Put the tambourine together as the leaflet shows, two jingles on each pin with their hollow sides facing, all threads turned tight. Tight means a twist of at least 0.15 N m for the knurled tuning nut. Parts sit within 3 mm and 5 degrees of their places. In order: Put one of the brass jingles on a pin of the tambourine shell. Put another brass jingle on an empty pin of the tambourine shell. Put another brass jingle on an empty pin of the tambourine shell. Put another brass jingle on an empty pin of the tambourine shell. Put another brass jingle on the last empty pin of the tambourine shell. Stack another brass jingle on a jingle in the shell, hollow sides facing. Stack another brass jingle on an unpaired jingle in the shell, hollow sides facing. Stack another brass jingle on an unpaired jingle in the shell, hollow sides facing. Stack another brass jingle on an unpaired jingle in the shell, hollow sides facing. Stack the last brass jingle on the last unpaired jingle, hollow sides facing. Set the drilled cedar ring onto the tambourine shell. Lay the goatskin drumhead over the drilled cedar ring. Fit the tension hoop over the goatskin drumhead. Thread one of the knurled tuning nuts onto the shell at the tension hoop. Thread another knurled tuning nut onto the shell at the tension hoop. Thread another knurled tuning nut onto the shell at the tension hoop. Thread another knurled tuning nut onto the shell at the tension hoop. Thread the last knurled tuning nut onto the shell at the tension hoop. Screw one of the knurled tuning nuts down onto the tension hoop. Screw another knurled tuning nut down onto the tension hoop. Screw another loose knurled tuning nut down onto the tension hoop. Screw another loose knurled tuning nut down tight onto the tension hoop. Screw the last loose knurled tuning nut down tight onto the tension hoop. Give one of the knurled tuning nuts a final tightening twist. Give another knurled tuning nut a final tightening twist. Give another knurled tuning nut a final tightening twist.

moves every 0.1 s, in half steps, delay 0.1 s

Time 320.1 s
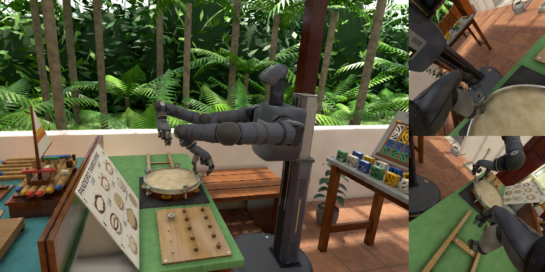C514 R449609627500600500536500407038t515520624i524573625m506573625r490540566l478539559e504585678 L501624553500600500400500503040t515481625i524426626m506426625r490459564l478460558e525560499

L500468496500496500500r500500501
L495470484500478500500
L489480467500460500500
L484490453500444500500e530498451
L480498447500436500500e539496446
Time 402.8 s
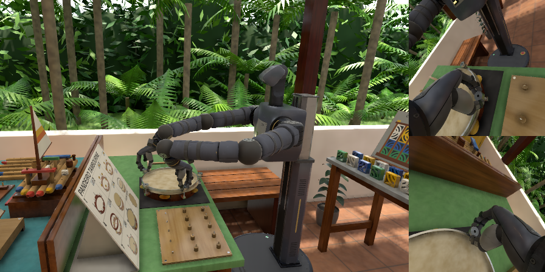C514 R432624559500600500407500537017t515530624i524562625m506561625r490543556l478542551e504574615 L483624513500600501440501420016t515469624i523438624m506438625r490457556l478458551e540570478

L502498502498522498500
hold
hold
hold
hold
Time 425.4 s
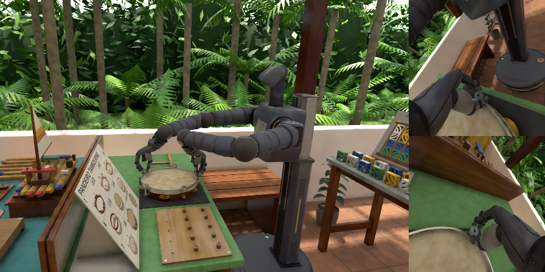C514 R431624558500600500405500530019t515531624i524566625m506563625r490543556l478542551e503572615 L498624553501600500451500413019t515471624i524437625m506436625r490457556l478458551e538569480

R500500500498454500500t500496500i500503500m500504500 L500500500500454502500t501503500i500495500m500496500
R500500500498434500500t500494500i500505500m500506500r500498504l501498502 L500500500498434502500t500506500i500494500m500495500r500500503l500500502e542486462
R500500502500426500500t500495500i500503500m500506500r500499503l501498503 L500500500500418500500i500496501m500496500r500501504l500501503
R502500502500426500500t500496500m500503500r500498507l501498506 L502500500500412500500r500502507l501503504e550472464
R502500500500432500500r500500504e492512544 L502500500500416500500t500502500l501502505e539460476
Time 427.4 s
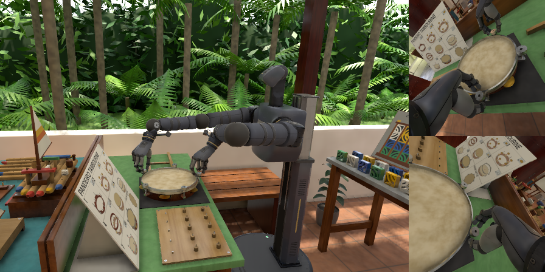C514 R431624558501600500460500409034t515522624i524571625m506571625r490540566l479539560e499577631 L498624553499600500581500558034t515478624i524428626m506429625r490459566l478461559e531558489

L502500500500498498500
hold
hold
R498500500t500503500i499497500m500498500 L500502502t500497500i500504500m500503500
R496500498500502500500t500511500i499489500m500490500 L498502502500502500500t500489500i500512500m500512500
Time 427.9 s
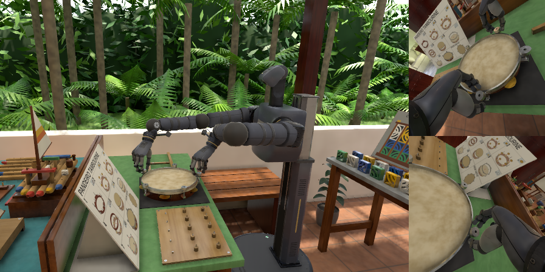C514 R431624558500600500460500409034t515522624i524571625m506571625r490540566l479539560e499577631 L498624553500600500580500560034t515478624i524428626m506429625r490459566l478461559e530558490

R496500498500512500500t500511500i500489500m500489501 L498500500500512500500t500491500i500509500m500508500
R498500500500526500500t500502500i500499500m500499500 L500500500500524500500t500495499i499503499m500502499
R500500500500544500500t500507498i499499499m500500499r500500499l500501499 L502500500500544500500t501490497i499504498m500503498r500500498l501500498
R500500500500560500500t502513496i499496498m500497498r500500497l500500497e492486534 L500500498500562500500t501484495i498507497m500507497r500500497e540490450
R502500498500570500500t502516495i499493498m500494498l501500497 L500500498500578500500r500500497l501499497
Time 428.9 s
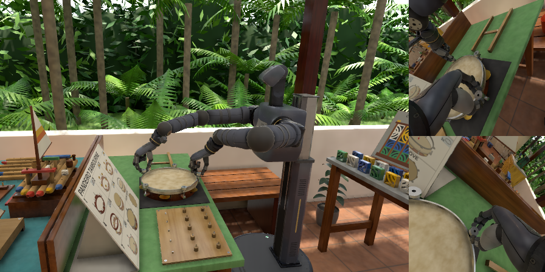C514 R430624558500600500401500485016t513531624i524563625m507562624r490541560l479540554e499572630 L498624553500600500586499450016t516468623i524437625m506437625r490459559l479460554e552555470

R502498498500554500500 L502500500500570500500r500499497l500499498
R502498498500546500500t504516495r500501498l500501498 L502498500502564500500
R502498498500540500500 L502498500502562500500e498520498
R502498498500534500500 L502498502500566500500t501486496r499499499l500499499e492554496
R502498498502520500500t505516495r500501498l500501499 L502498500500574500500e484568501
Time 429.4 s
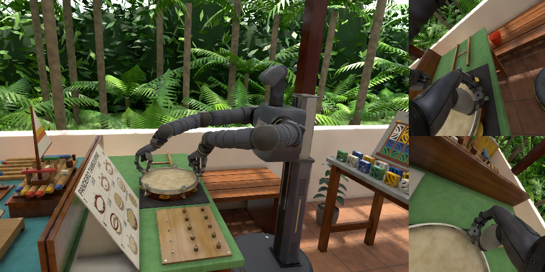C514 R430624558500600499403500523016t514531624i524563625m507562624r490542557l478541552e502572620 L498624553500600500547500412016t514468624i524438625m506437625r490459557l479459552e553555469

L502500500500582500500
L504500502500588500500
Rt503511497i499493498m499496499 L504498504500592500500
R502498502t503510497i499494498m499497499 L504498502500584500500
L504498502500566500500t503484495i499505498r500499499l500500499e456506540
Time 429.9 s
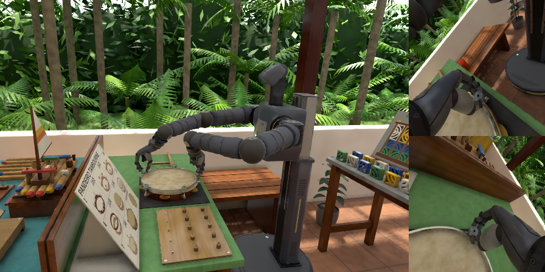C514 R431624557500600500404500529017t515531624i524563625m506562625r490543556l478541551e503571616 L498624553500600500464500407016t514469624i524439625m506437625r490458556l478458551e542569477

Rt503511497 L504498502500540500500
R502498502
hold
hold
hold
L502498500500500500500
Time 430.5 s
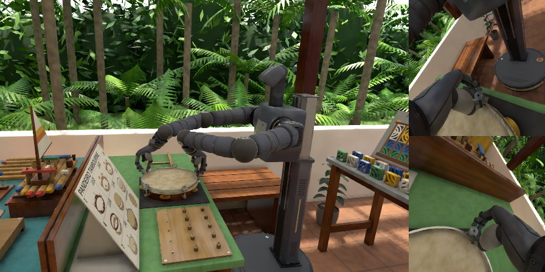C514 R431624558500600500404500529017t515531624i524563625m506562624r490543556l478541551e503572616 L498624554500600501448501414016t515469624i524438625m506437625r490457556l478458551e538570480

hold
hold
hold
R500498502500498500500t501507498i499496499m500499499 L502498502498496500500t501490497i499504499m500505498
R500498502500492500500t500502500i500499500m500499500 L504498502498492500500t500498500i500501500m500501500
R500498502498482500500t500499500i500501500m500501500 L504498500498482502500t500501500i500499500m500499500
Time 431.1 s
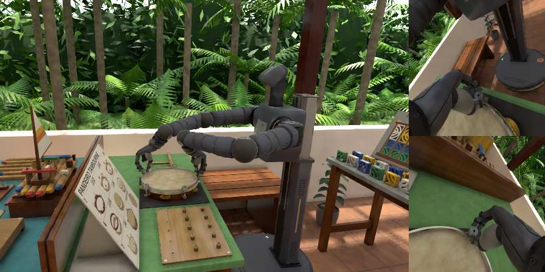C514 R431624558500600500404500527017t515530624i524563625m506562624r490543556l478541551e503572616 L498624554501600501449501414017t515469624i524438625m506437625r490457556l478458551e538570480

R500500500498470500500t500498500i500502500m500503500 L502500500498470502500t500502500i500497500m500497500
R500500500500450500500t500497500i500504500m500504500 L500500500498448500500t501502500i500496500m500496500
R502500500500430500500t500495500i500506500m500506501r500500501l500500501 L500500500498430500500t501505500i500494500m500495500r500500501l500500501e544486460
R502500500500414498500t500495500i500505500m500506501r500500503l500499504 L500500498500418500500t501506500i500495500m500495500r500502504l501501504
R500500500500404498500m500505501r500497505l500499503e489508558 L500500500500414502500t500504500i500496500r500503505l501503504e546472464
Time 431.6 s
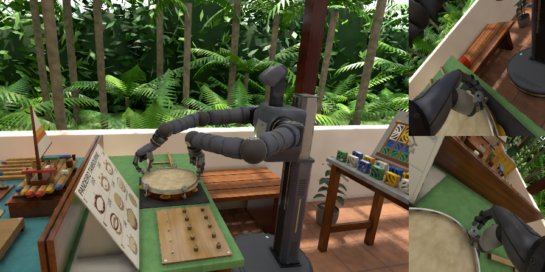C514 R431624558500600500402500482028t515525624i524569626m506567625r490543556l478541551e499573629 L498624554500600499492499400028t515475625i524432625m506432625r490457556l478458551e545568474

R500500500498410500500r500498506l501498505 L500500500500420502500m500498500r500501506l500501504
R498498500498420502500r500499503l500500503 L500498500502428500500r500500503l500500503
R500500500498428500500r500500502l500500503 L500498500502432500500i500499500r500500502l500500503
R500500500498440500500m501501500r500500502 L502500500500432500500r500500502
R500500500500452500500 L502500500500432500500r500500502l501500502
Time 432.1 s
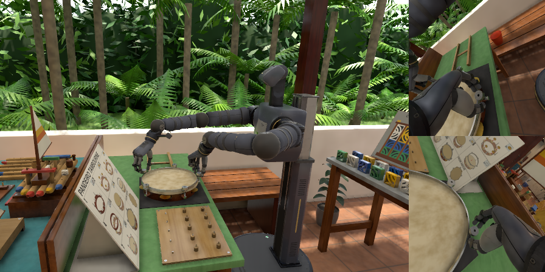C514 R430624558501600500442500419033t515523624i524571626m506571626r490540563l478540557e498577636 L499624554500600500559500419034t515478625i524429625m506429625r490460563l478460557e554562468

R502500500502466500500r500500502l501500501 L500500500500428500500r500500502
R500500500500482500500r500500502 L498500500500420500500r500500502l501500501
L498498502500414500500
Rl500499501 L498498502500410500500
L498500502500408500500
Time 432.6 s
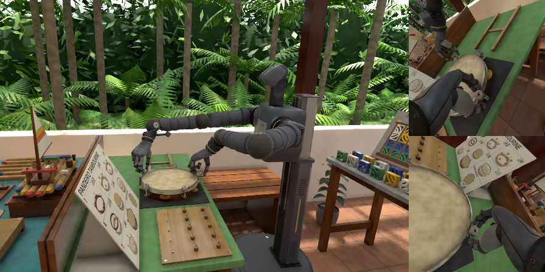C514 R430624558501600500460500408033t515523624i524571626m507572626r490540566l479540559e499577630 L499624553500600500598500479034t515478625i524429625m506429625r490459566l479461559e549563471

L500500502500406500500e427504567
L500500500498410500500
L500500500498426500500
L500500500498446500500e462492550
L502500500498470498500
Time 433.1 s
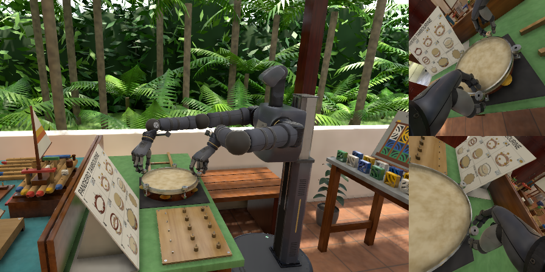C514 R430624558501600500460500408033t515523624i524571626m507572626r490540566l478539559e499577630 L498624554499600501584500554034t515478625i524429625m506429625r490459566l479461559e533565486

hold
hold
hold
R502500496t500506500i499493500m500493500 Lt500493500i500505500m500505500
R502500496500502500500t500507500 L500500500500502500500t500488500i500511500m500512500
R502500496500512500500t500506499i499497499m499497499 L500500500500512500500i500511500
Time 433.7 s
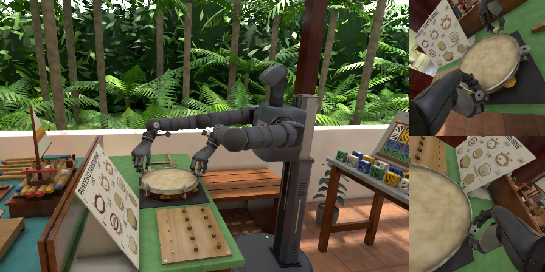C514 R430624557501600500460500408030t515524624i524569626m507570626r490540566l478539559e499577630 L499624554500600500580500561031t515476625i524430625m506430625r490459566l479461559e530563490

R500500498500524500500t500502500i500496500m500496500 L500500500500526500500t500496499i499501500m500501500
R500500500500544500500t500499500i500495500m500495500e491488532 L500500500500544500500t501490497i499500499m500501498r500500498l500500498
R500498502500562500500i500496500 L500500500500562500500t502484495i499504498m500504497r500500497
R500500502500572500500t500503499i500499499m500498498 L500500498500578500500t501485495i499506498r500500497l501500497e559490435
R500500502500576500500t501510497i499497498m499495497r500500498l500500498 L500498498502590500500t501484495i499509498m499507498r500500497
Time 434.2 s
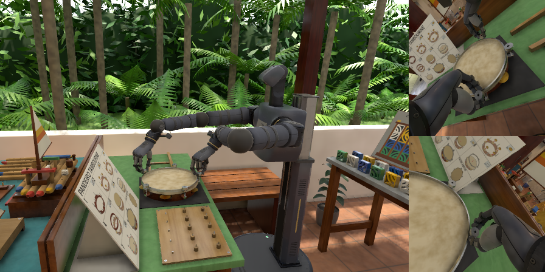C514 R431624557500600500433500426020t515528624i524562626m507564626r490540566l478539559e498575636 L499624554500600500595500532018t516469624i524436625m506437625r490460564l479460558e536563483

R502500502500578500500t501516496i499494498m499492496r500500497l501500497 L500498500502596500500r500500497l501499498
R502498500500576500500t501515496i499492498m499491497 L500498500500596500500t500485495r500500497l500500498e564492451
R500498500500568500500r500500497l501501497 L502498500500588500500m500507497r500500497l500500498e548476468
R500498500500562500500m500490496r500500497 L502500502502578500500l500500498
R502498502500556500500m500491497l500500498 L502500502502572500500r500499497l500499498
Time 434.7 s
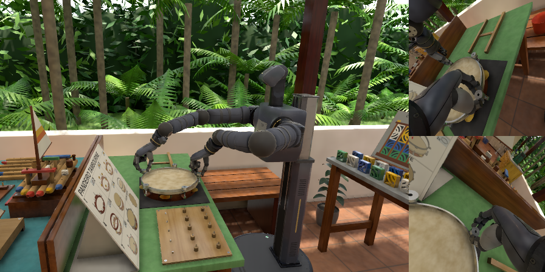C514 R431624557500600500401500485016t515531624i524561625m506563625r490540562l479539556e499571629 L499624553501600499586499450016t515468624i524436625m506437625r490460559l479460554e552559469

R502498502500546500500m500492497r500500497l500500498 L502498502502568500500
R502498500500540500500 L502498502502568500500
R502498500500532500500r500501497l500501498 L502498502500570500500r500499499l500499499e490534502
L502498502500578500500
L504498502500584500500
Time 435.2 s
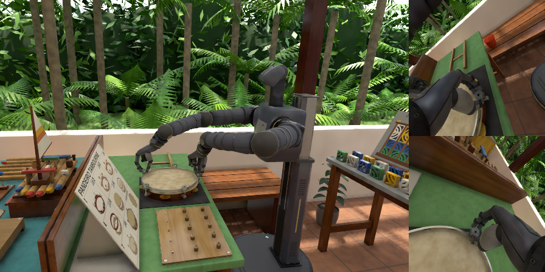C514 R431624557500600500404500527016t515531624i524561625m506563625r491540558l479540553e503571616 L499624553500600500538500407016t515468624i524436625m506438625r490459557l478459552e553562468

R502498502500500500500r499501499l500501499 L504498502500590500500r499498499
L504498502500592500500
L504498502500580500500
R502498500r500502499 L504498502500560500500
L504498502500532500500
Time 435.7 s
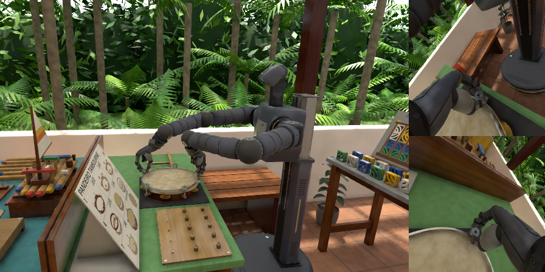C514 R431624557500600500404500529016t515531624i524561625m506563625r490542556l478541551e503571616 L499624554500600500461500408016t514469624i524437625m506438625r490457556l478458551e541570477

hold
hold
hold
Lt501484495m500505498
R502498500500498500500t501507498i499497499m500496499 L504498500498496500500t500492498i499503499m500502499
R502498500500492500500t500499500i500501500m500501500 L504498500498492500500t500501500i500499500m500499500
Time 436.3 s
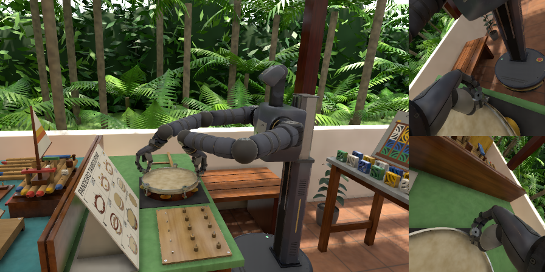C514 R431624557500600500404500529016t515531624i524561625m506563625r490543556l478542551e503571616 L499624554500600501448501415016t514469624i524437625m506438625r490457556l478458551e538571480

R502498500500482500500t500498500i500502500m500502500 L502498500498482500500t500501500i500498500m500498500
R502498500500470500500t500497500i500503500m500503500 L502498500498468500500t501502500i500497500m500497500e521488479
R500500500500450500500t500497500i500503500m500503500e481496559 L500500498500448502500t501503500i500496500m500496500
R500500500500430500500t500495500i500507500m500506500r500498502l500499501 L500500498500430502500t501506500i500494500m500494500r500502502l500501502
R500500502500414500500i500507500r500499504l501497503 L500500500500418500500r500501504l501502503e550480460
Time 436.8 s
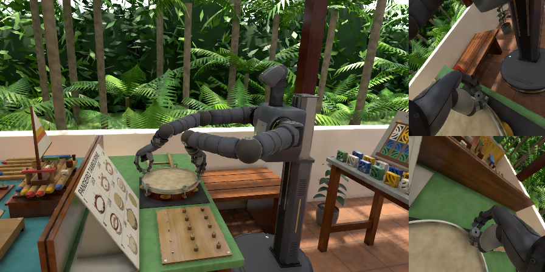C514 R431624557500600500400500504023t515527624i524564625m506567626r490543556l478542551e500570624 L499624554500600500471500404024t514473624i523434625m506434625r490457556l478458551e543569476

R500498502498404498500t500497500r500497504l501498505 L500498500500414500500m500497500r500502507l501502506
R500500502498410498500r500499505e494512540 L500498500500420500500
R498500502498418500500r500500504l500500502 L500500500500428500500m501499501r500500503l500500503
R498498500498426502500t500499500r500500504l500500502 L500500500500432500500r500500502l500500502
R500502500498440500500m501500499r500500502 L500500500502432500500r500500502e508498496
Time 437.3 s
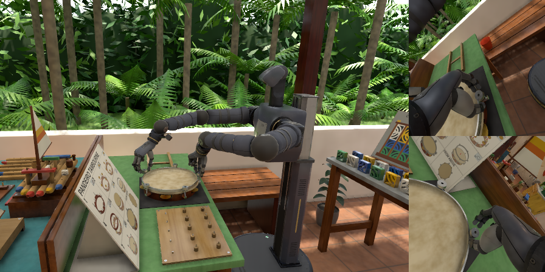C514 R431624557501600500428501430033t515523624i524571625m506572626r490541562l479539556e497573637 L499624554500600500543499410034t515478624i524429625m506429625r490459563l478461557e554563468

R500500500500452500500r500500502l500500502 L500500502500432500500r500501503e500522498
R500500500500466500500r500500502 L500500500500426500500r500500502l501500501
R500502500500484502500l500500502 L500500500500418500500r500500501
L498498500500412500500
L498498502500408502500
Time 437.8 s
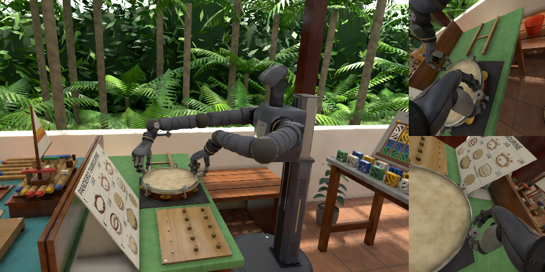C514 R431624557500600500460500408034t515523624i524571625m507572625r490540566l478539559e499576631 L499624553501600500590499457034t515478624i524429625m507429626r490459566l479461559e552566469

L500500502498406500500e427508559
L500500500498404500500
L498500500498410500500e428504575
Re500502500 L500502502498426500500e445492564
L500500500498448498500e464478546
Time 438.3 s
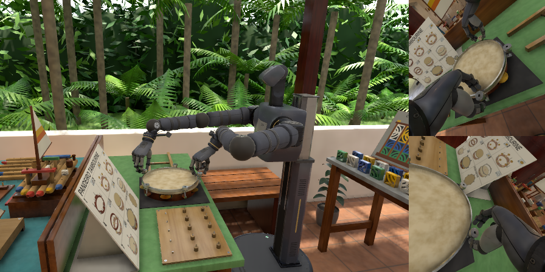C514 R431624557500600500460500408034t515523624i524571625m507572625r490540566l478539560e499576631 L499624554499600501588500547034t515478624i524429625m507429626r490459566l479461559e532568487

L502500500498474498500
hold
hold
L500500500500500500500
hold
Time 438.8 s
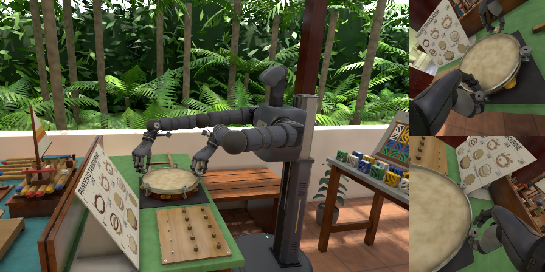C514 R431624557500600500460500408034t515523624i524571625m507572625r490540566l478539560e499576631 L499624554500600500579500562034t515478624i524429625m507429626r490459566l479461559e530566490

R500498502t500505500i500494500m500494500 Lt500493500i500506500m500508500
Rt500511500i500489500m500489500 L500498500t500488500i500511500m500512500e500488500
R500498504500504500500i500490500m500489500 L498498502500504500500t501497500i500501500m500502499e500476502
R502498504500514500500t501501500i499500500m500501500 L498498502500516500500t501493498i500502499m499502498r500500499l500500499e506472494
R500500500500530500500t501506498i499500499m499502499r500500498l501500498 L500498500500532500500t502487496i499504498m499504497r500500497l500500497
R500500500500550498500t502511496i499496497m499497497r500500497 L500500498500550500500t502483495i499507498m499507497
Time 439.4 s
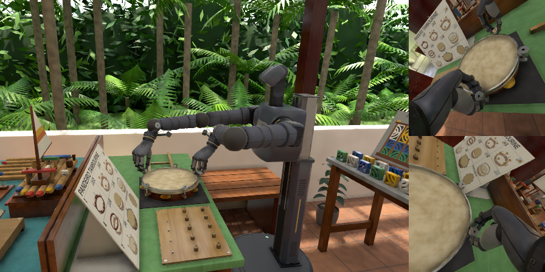C514 R431624558500600500456500410020t515529625i524563626m507563625r490540566l478539560e498576634 L499624554500600500582500557022t515472624i524435625m506436625r490459566l479461559e530562490

R500498498500564500500t502513496i499495498l501501497 L500500498500566500500r500500497l501500497
R500498496500574500500t502514496i499492498m500494498r500500497 L500498496500580500500t500485495i499505499m500506498r500500497
R502498498500578500500i499491498r500500497l501500498e499470486 L500498498502588500500l501499498
R502498498500582500500m500495499r500500497l500500498 L500498498502592500500t498486496m500507498r500500497l500499498
R502498498500582500500r500500497l500500498 L500498498500592500500l500500498
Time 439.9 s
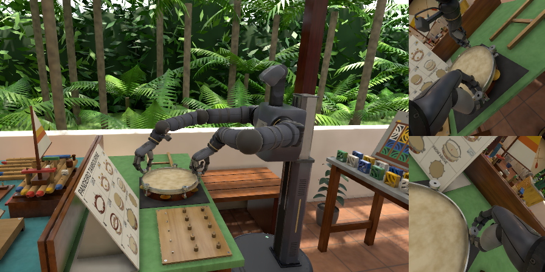C514 R431624558500600500413500451017t514532623i524564625m506563624r490540562l479540556e497571637 L499624554500600500600500497016t517469624i523437625m506437624r490460561l479460555e543561476

R500498498500576500500m500494498r500500497l500500498 L500500498500586500500r500499497l500500498
R500498500500570500500l500501498 L500500498502582500500e533486480
R502498500500562500500t504514496m500495498r499501498l500501498e521508437 L500498498502576500500
R502498500500550498500 L500500500502572500500r500499498l500499499
R502498500500540498500 L500500500502572500500e496522500
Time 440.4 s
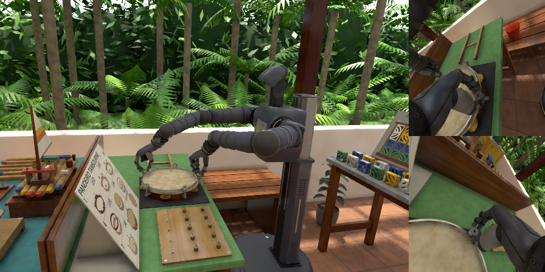C514 R431624558499600500401499516017t514531624i524563625m506562624r490541558l479541553e501570622 L499624554500600499568499427016t516468624i523437625m506437625r490459558l479460552e554559468

R502498500500524500500r500501499l500501499 L500498500502576500500e486550505
L500500500500580500500t498488496i500505499m500506498r499499499l500499499
L500500502500586500500t497490497i500504499
Rr500501499 L502498502500590500500t497491497i500503499m500505498
L502498502502582500500t498488497i500504499m500506498
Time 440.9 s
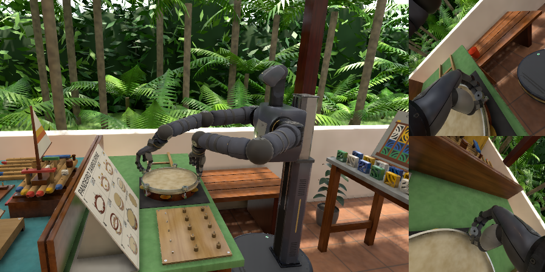C514 R431624558500600500406500535017t515531624i524563625m506562624r490542557l478542551e504570614 L499624554500600500502500400017t516469624i523438625m506437625r490457556l478458551e548568471

L502498502500566500500t499486496
L502498502500540500500t500485495i499504499m500507497
hold
Lt500483495i499506499m500509497
hold
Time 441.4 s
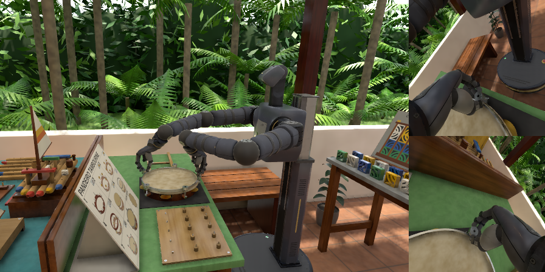C514 R431624558500600500406500534017t515531624i524563625m506562624r490543556l478542551e504570614 L499624554501600501455501411016t515469624i523439625m506437625r489457556l478458551e540572479

Lt500485496i500505498
Lt499489497i500503499m500507498
R502498502
R504496502 Li499502499
hold
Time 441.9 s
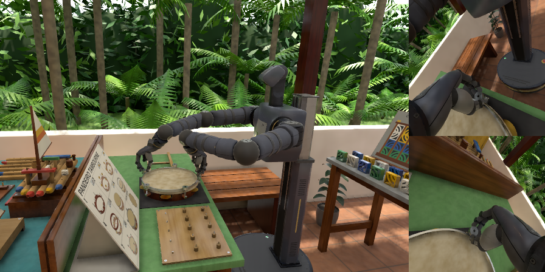C514 R431624558500600500406500534016t515531624i524564625m506562624r490543556l478542551e504570615 L499624554501600501455501411016t514470624i524439625m506437625r489457556l478458551e540572479

hold
R502498500500496500500t502511497i498492498 L502500500500498502500t500490497m500506497
R502498500500492500500t501505499i499497499m500498499 L502500500498492502500t500496499i500501500m500502499
R502496500500482500500t500499500i500501500m500501500 L500500500498482500500t500501500i500499500m500499500
R502498500500470500500t500498500i501502500m500502500 L500500500500470500500t500502500i500498500m500498500e519492483
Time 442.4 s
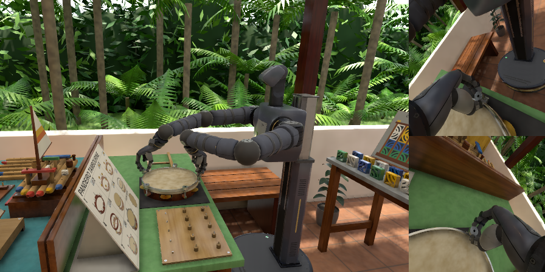C514 R431624558500600500405500530018t516531624i524565625m506563624r490543556l478542551e503570616 L499624554500600500459500409018t514470624i524439625m506437625r489457556l478458551e540571478

R500498500500450500500t500497500i500502500m500503500 L500500500500450500500t500503500i500497500m500497500
R500500500500432500500t500496500i500503500m500504500 L500500500500430500500t500504500i500496500m500497500
R500500500500432500500t500494500i500504499m500506500r500500503l500498502 L500500500500420500500t501506500i500492500m500494500r500501504l500501503e546480462
R500498500498438500500i500503500m500505501r500499504l501497503 L500498500500418500500e544460468
R500498500498444498500i500502500r500497504l501498505 L500498500500420500500i500496501r501503504l501502505
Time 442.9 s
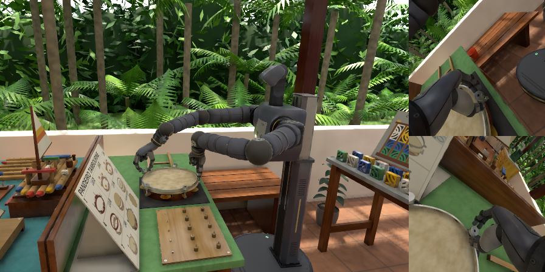C514 R432624558500600500402500478029t516525624i524570625m506569624r490542558l478540552e498571631 L499624554500600499516499401031t514476624i524431625m506430625r490458558l478459552e549568471

R498498502500450500500t500498501r500498505 L500498500500426500500r500501505l501501503
R500500502500452500500r500499505l500500503 L502500500500430500500l500500503e512470495
R500502502500452500500r500501503 L502500500500432500500r500499503l500500502
R500500500500450500500r500500502l500500502 L500498502500428500500m501500500r500500502
R500500500500448500500r500500502 L498500500500426500500r500500502l501500501e481500511
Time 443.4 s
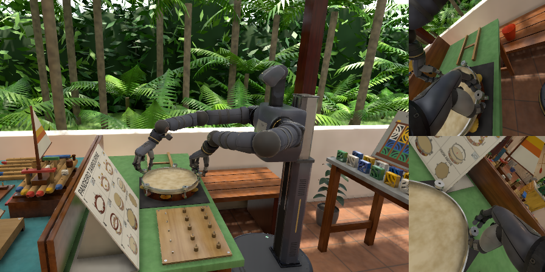C514 R431623558500600500424500435034t515522625i524571625m506571625r490540564l478539558e497574638 L500624554501600499574499433034t515478624i524429626m506428625r490459564l478460557e554560468

R500502500500448500500l500500502 L498500500500420502500l501500501
R500502500500448500500 L498500502500408502500r500500501
R500500500500454500500 L498498502500398500500l500501501e427502559
R500500502500474500500 L498498502500394500500
R500500502 L500500500500398500500
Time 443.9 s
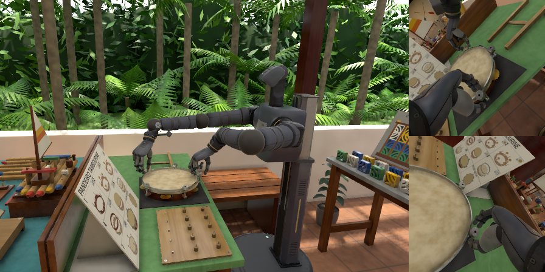C514 R431624558501600500459500409034t515522625i524571625m506571625r490540566l478539560e498577633 L499624554500600501599500511034t515478624i524429626m507428625r490460566l478461559e543561476

L502500502498418500500e441504567
Re500494502 L502500500498442500500e459488554
L500500500498470500500
hold
hold
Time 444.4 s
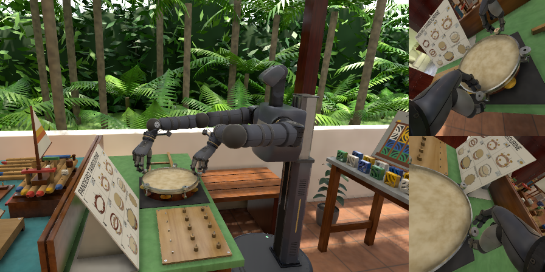C514 R431623558501600500460500408034t515522625i524571625m506571625r490540566l478539560e498576632 L499624554499600500579501561034t515478624i524429626m507428625r490460566l478461559e530561491

L500500500500500498500
hold
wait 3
R500500500
R498502500
hold
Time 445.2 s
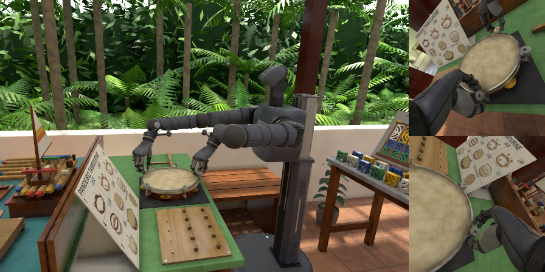C514 R431624558501600500460500408034t515522625i524571625m506571625r490540566l478539560e499576632 L499624554500600500579500561034t515478624i524429626m507428625r490460566l478461559e530561491

hold
Rt500503499i500499500m500498500 Lt500498500i500503500m500502500
R498498498t500512499i500490500m500490500 L498500500500502500500t500490500i500511500m500510500
R498498498500510500500t500504499i500499500m500499500 L498500500500512500500t500497500i500502500m500502500
R500500498500524500500t500508498i499497499m500497498r500500498l501500499 L500500500500524500500t501491498i500504498m499504498r500500499l501500499
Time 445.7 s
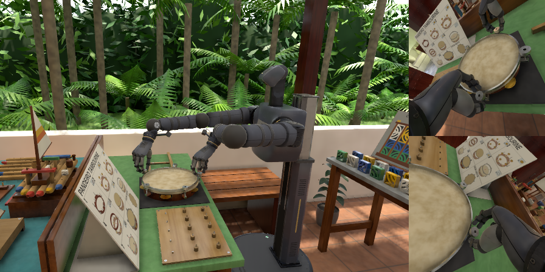C514 R431624558501600500460500408026t515526624i524568625m506567625r490540566l478539560e499576631 L499624554500600500579500561027t515475624i524433626m507432626r490460566l478461559e530561491

R500500500500544502500t501513497i499496499m500496498r500500497l501500497 L500500500500544500500t500501500i500505500m500506500r500500501l501500500
R500500500500562502500t501516496i499493499m500493498r500500497 L500500500500562500500i500504500m500504500e540490452
R502498498500574500500i499495499r500500497l501500497e497492514 L502498498500578500500i500504500m500501500l500500501
R500498498500580500500t502515496i499493498m500494498r500500497 L502500498502590500500t500495499i500501499m500501499r500500499
R500498498500582500500m499493498r500500497l501501498 L502500498502594500500t501488497i499505498m500505498r500500497l500500498e573498435
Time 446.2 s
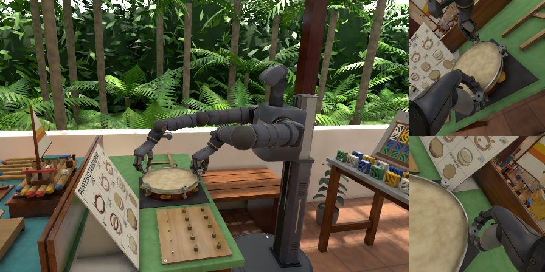C514 R431624558501600500424501436017t514532623i524564625m506564624r490540563l479539557e497575638 L499624554500600500598500518021t515473625i524438626m506437625r490460567l479461559e538559481

R500498498500582500500t504515495r500500497l500500498 L504500500502592500500t501482495i498508497m500507497
R500498498500576502500l500500498 L502500500502586500500t501485496i498510497r500500497l501499497e550486466
R500498500502568502500r500501497l500500498 L502500500502578500500i498511497m499508497r500500497l501499497
R500498500502560500500 L502500500500572500500r500500497
R500498500500550500500 L502498500502568500500r500500497l500500498
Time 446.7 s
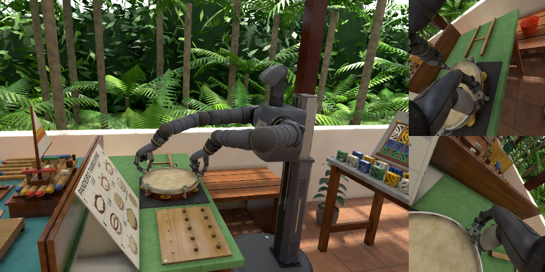C514 R431624558500600499400500502016t514532624i524563625m505562624r491540559l479539553e500572626 L499624554500600500580500440016t515469624i523437626m506438624r490460562l479460556e553557469

R500498500500542500500r499501499l500501499 L502498500502564498500r500500497l500500498
R500498500502530500500 L502500500500566498500e490536502
R500498500502516500500 L502500502500574500500m500507497r500499497l500499498e482568505
Rr500501499l500501499 L504500500500580500500t500491497i499508497m500504498l500499498
L504500500500586498500
